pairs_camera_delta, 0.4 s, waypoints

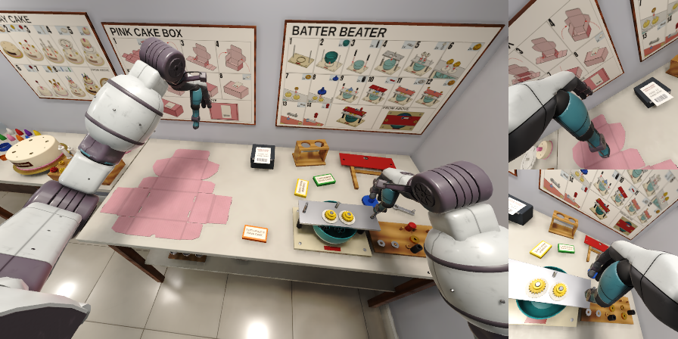R 383 100 608, 0 68 73, 36 -68 64, 28, tips 22 34 153, 34 82 155, 9 83 154. L -199 -212 747, 0 68 73, -12 73 -68, 119, tips 21 13 152, 30 -130 154, 6 -130 154. Base. Camera 748, 0 -68 -73

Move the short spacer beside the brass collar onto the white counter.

R: position x=+140 y=+49 z=+22 rotation rx=+0.0 ry=+0.1 rz=+0.0 grip=+1 thumb thumb_x=+0 thumb_y=-1 thumb_z=+0 index index_x=+0 index_y=+0 index_z=+0 middle middle_x=+0 middle_y=-1 middle_z=+0 | L: position x=+0 y=+0 z=+0 rotation rx=+0.0 ry=-0.1 rz=+0.0 | base forward=+0 left=+0 turn_left=+0.0
